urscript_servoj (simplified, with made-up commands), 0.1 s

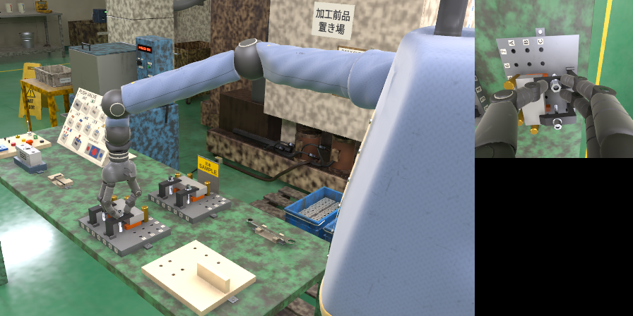R joints 89 30 -110 70 -69 7 66, 929 -263 87, 1 3 -100, 42 91 3, 22, tips 0 -23 176, 15 22 178, -15 22 178. Torso joints 841. Base. Camera 49 773 825, 38 -84 -38, -90 -42 4
servoj([1.5569, 0.5233, -1.9181, 1.2151, -1.2034, 0.1245, 1.1486])
rq_move(218)
set_thumb([0.000, -0.023, 0.176])
set_index([0.015, 0.022, 0.178])
set_middle([-0.015, 0.022, 0.178])
set_torso([0.841])
set_base([0.000, 0.000, 0.0000])

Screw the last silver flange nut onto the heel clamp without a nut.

servoj([1.5843, 0.5036, -1.9801, 1.2031, -1.1805, 0.1723, 0.9427])
set_middle([-0.015, 0.022, 0.177])
